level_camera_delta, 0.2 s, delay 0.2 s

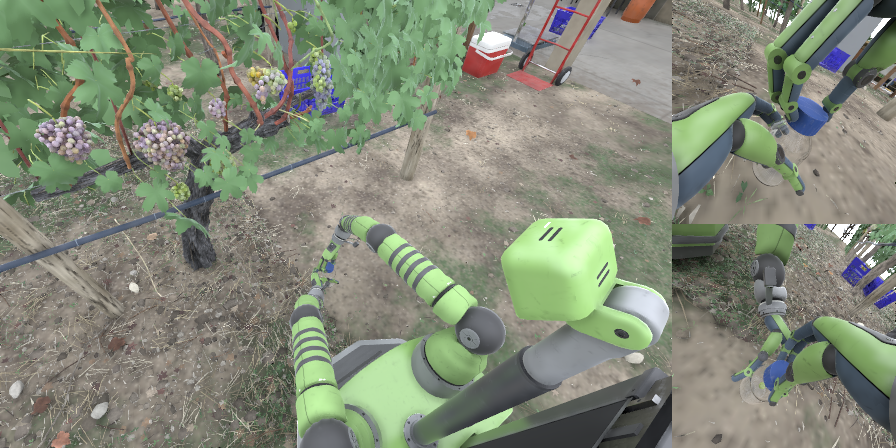R 52 1295 845, 0 100 0, -74 0 -67, 46, tips 13 11 147, 23 71 144, 6 72 144. L 58 1378 837, 61 57 55, 67 0 -74, 76, tips 16 6 144, 23 -84 145, 6 -87 145. Camera 1438, 5 76 65, 100 -6 0

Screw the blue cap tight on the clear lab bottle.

R500501496500597500485t502524501i498483495m500490497 L501500500500500500485t499481503i499519497m500511498
